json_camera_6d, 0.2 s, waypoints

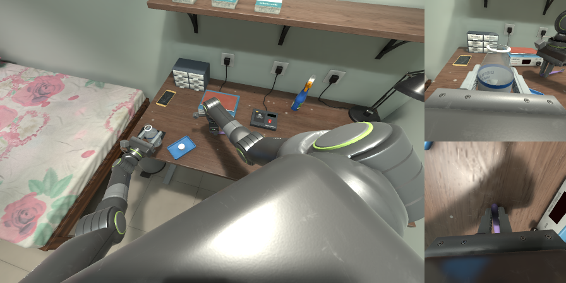R 18 -53 918, 9 49 87, 0 -87 49, 12. L -277 -47 790, 42 -74 52, 91 36 -22, 56. Camera 776, 0 -53 -85
{"right": {"position": [0.018, -0.053, 0.918], "rotation": [-0.996, 0.040, 0.080, 0.005, -0.869, 0.494], "gripper": 0.012}, "left": {"position": [-0.277, -0.047, 0.790], "rotation": [0.022, -0.567, -0.824, 0.905, 0.361, -0.224], "gripper": 0.056}}

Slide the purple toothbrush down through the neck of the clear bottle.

{"right": {"position": [0.014, -0.066, 0.897], "rotation": [-1.000, -0.005, 0.026, 0.017, -0.877, 0.481], "gripper": 0.010}, "left": {"position": [-0.277, -0.046, 0.790], "rotation": [0.021, -0.566, -0.824, 0.905, 0.361, -0.224], "gripper": 0.053}}
